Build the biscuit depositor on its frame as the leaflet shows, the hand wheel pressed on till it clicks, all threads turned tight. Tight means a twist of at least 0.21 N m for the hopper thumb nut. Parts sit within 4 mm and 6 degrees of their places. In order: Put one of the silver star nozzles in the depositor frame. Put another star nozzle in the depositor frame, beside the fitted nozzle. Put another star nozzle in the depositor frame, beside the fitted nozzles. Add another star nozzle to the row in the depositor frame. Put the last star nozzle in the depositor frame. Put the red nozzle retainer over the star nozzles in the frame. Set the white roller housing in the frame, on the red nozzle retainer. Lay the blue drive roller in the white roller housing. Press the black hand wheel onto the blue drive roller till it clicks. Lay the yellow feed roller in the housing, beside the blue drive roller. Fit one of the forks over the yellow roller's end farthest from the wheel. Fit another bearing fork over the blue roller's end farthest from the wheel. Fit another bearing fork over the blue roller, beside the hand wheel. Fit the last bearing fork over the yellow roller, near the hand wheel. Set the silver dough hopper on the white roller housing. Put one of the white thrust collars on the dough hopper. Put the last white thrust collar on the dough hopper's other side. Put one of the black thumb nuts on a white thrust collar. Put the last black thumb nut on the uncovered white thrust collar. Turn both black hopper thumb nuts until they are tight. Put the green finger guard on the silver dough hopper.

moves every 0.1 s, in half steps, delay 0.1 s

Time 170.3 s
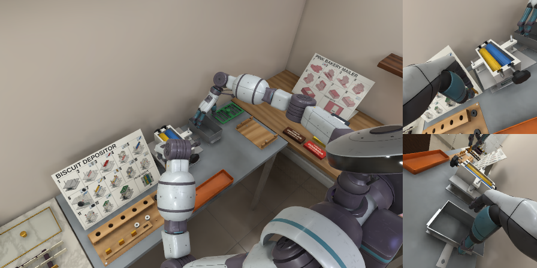C547 R515775534495600505426500433113t521491653i534625655m509625655e624706487 L473752442500600500567500426000t521454653i525431655m509445579e494761331

L503478609502498502500
L487486609
L470494605502496502500
L457500603505494503500
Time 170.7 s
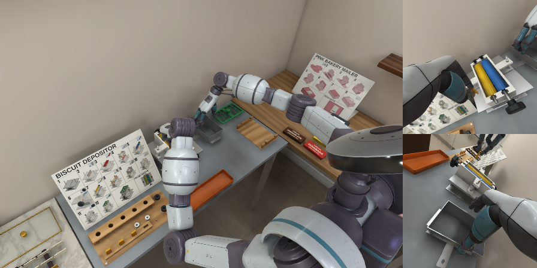C547 R515775534495600505426500433113t521491653i534625655m509625655e624706487 L474748462500600499568500426000t521454653i525431655m509444579e495755347

L447506598505494503500e487450556
L440510593505494505500e474440546
L435510588507494505500e484444549
L443514583506494503500e503456552
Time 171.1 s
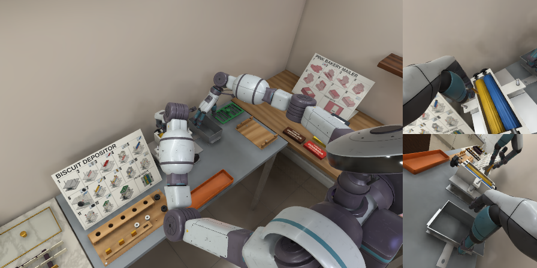C547 R515775534495600505426500433113t521491653i534625655m509625655e624706487 L463748484498600500571501429000t522454653i525431655m509444579e493744362

L458522560
L474526534505498503500
L489520512
L494506501
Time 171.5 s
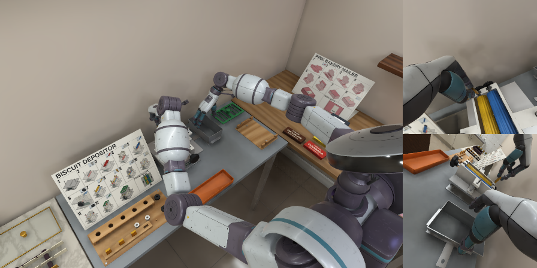C547 R515775534495600505426500433113t521491653i534625655m509625655e624706487 L454753498497600502573503431000t522454653i525431655m509444579e495737372

hold
hold
hold
hold
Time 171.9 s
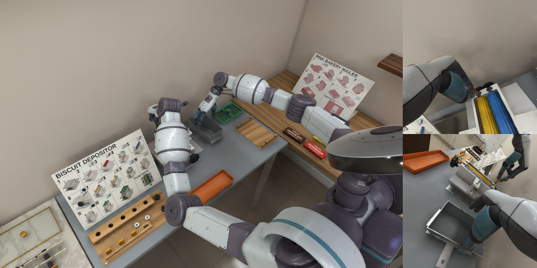C547 R515775533495600505426500433113t521491653i534625655m509625655e624706487 L453753498496600503573505431000t522454653i525431655m509444579e494737371

L503504508499494496500
L506506511497490494500
L505506509
L503506504
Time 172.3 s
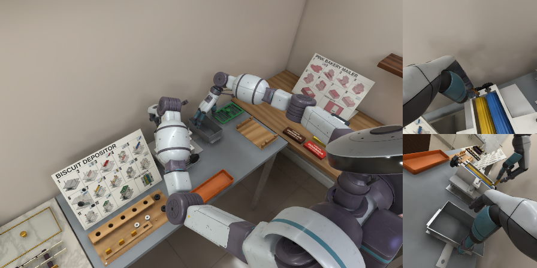C547 R515775534495600505426500433113t521491653i534625655m509625655e624706487 L454754499499600502576502435000t522454653i525431655m509444579e496736374

L500508500
L500506498
L500508498
L500510500
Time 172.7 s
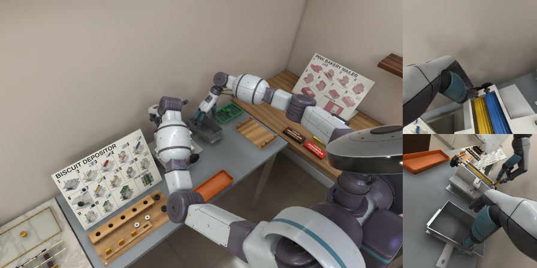C547 R515775534495600505426500433113t521491653i534625655m509625655e624706487 L454755499498600502576502435000t522454653i525431655m509444579e496736373

hold
hold
hold
hold
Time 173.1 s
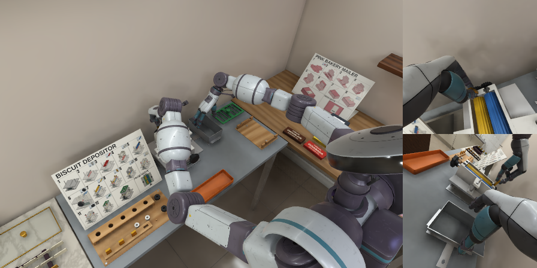C547 R515775534495600505426500433113t521491653i534625655m509625655e624706487 L454756499499600502576502435000t522454653i525431655m509444579e496737373

L500490500
L500478500
L500480500
hold
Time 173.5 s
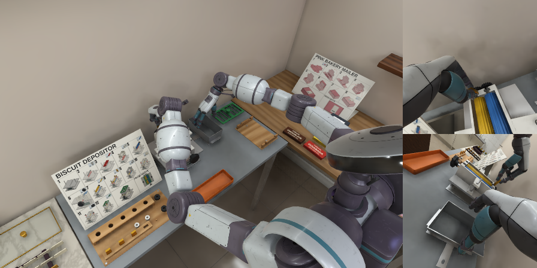C547 R515775534495600505426500433113t521491653i534625655m509625655e624706487 L454754499499600502576502435000t522454653i525431655m509444579e496736374

L500500500
hold
hold
L502500500500500498500
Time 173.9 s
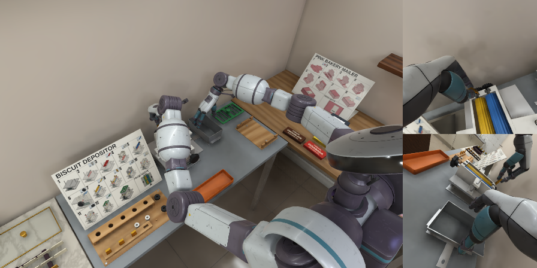C547 R515775534495600505426500433113t521491653i534625655m509625655e624706487 L454753499499600502576502435000t522454653i525431655m509444579e496736374

L502504500496500503500
L502506502493500509500
L505508503492500513500
L504508501492500513500
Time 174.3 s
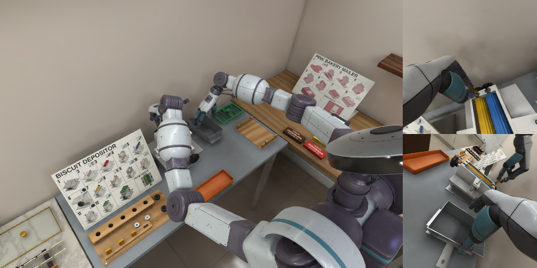C547 R515775534495600505426500433113t521491653i534625655m509625655e624706487 L455754499496600499576502435000t522454653i525431655m509444579e496735375

L502506502493500509500
L500506500497500505500
L500506500t503490497i501509497
L500508498
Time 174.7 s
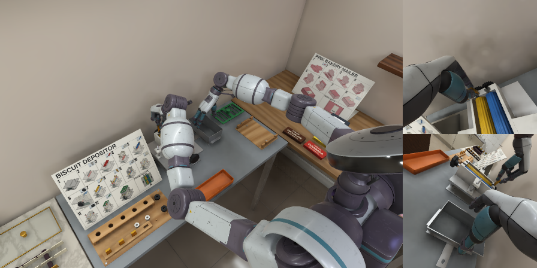C547 R515775534495600505426500433113t521491653i534625655m509625655e624706487 L455755500489599495575505434000t522454653i525431655m509444579e497734376

L500506500
L500508500
hold
hold
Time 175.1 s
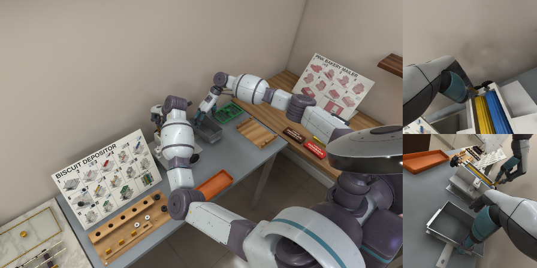C547 R515775534495600505426500433113t521491653i534625655m509625655e624706487 L455757499489599495575505434000t522454653i525431655m509444579e497735376

L500500500
hold
hold
L500512500
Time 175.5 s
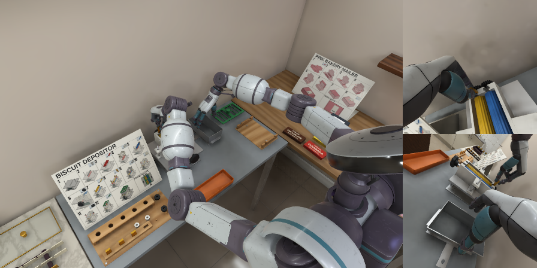C547 R515775534495600505426500433113t521491653i534625655m509625655e624706487 L455757499489599495575505434000t522454653i525431655m509444579e497735375

L500524500
L500530500
L500522500
L500512500
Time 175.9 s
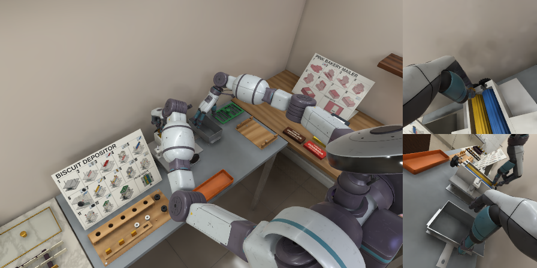C547 R515775534495600505426500433113t521491653i534625655m509625655e624706487 L455762499489599495575505434000t522454653i525431655m509444579e498737375

hold
hold
hold
Lt501493498i501507498
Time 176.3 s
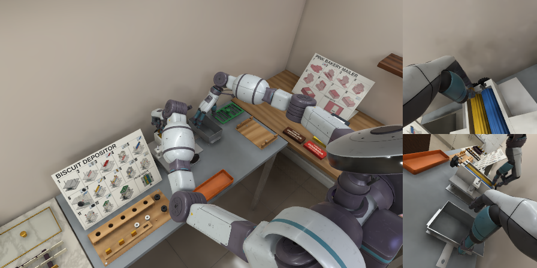C547 R515775534495600505426500433113t521491653i534625655m509625655e624706487 L455763499489599495575505434000t522454653i525431655m509444579e498738375

Lt500498499i500502499
Lt500501500i500499500
hold
hold
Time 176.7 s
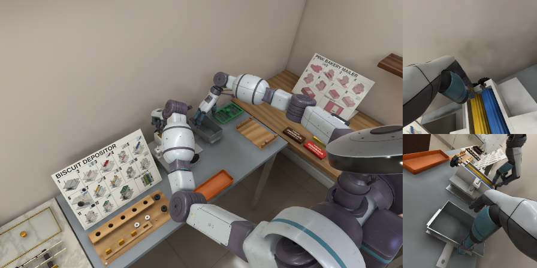C547 R515775534495600505426500433113t521491653i534625655m509625655e624706487 L455763499489599495575505434000t522456653i525429655m509444579e498738375

Lt501501500i500499500
Lt501503500i500497500
Lt500508500i499492499m500501503
Lt499510500i498488499m500502505
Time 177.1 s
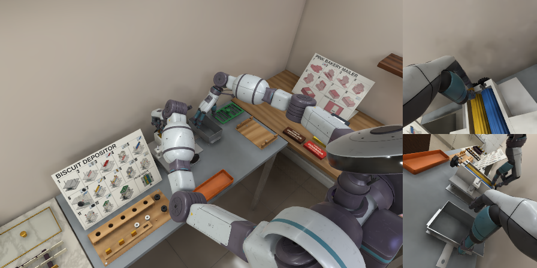C547 R515775534495600505426500433113t521491653i534625655m509625655e624706487 L455763499489599495575505434001t522458653i525428655m509444579e498738375

Lt499506500i498491499m500501509
Lt499502500i499497500m500500508
Lt500499500
L500496498m500500503
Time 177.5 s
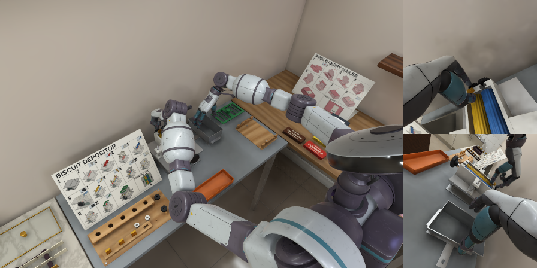C547 R515775534495600505426500433113t521491653i534625655m509625655e624706487 L455763499489599495575505434012t521465653i523418655m509446589e498738375

L502474498m500500503
L505450491i500501500e486484498
L518432471502502498500m500500502
L531432447501506496500
